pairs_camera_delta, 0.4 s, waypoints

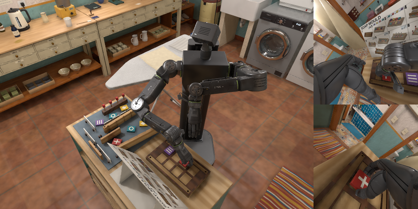R 162 319 1187, 2 72 70, 71 49 -51, 41, tips 13 10 105, 20 64 105, 5 63 105, -8 36 47, -18 35 43. L 173 120 1084, 2 72 70, 8 -70 71, 81, tips 13 10 103, 18 -89 104, 3 -90 105, -11 -90 102, -24 -88 86. Base. Camera 1936, -2 -72 -70

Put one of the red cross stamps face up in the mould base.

R: position x=+1 y=+8 z=+7 rotation rx=+0.6 ry=-0.7 rz=-0.1 grip=-15 thumb thumb_x=+2 thumb_y=+25 thumb_z=-5 index index_x=-1 index_y=-12 index_z=-2 middle middle_x=-1 middle_y=-12 middle_z=-4 ring ring_x=+0 ring_y=-1 ring_z=+0 little little_x=+0 little_y=-1 little_z=+1 | L: position x=+0 y=+0 z=+0 | base forward=+0 left=+0 turn_left=+0.0
